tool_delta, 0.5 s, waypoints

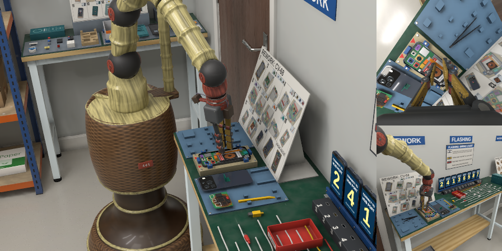R 55 925 1554, 9 99 13, 56 -15 82, 19. Base. Camera 1782, -3 48 88, 100 7 0

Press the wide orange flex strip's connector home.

R501514502499511432500
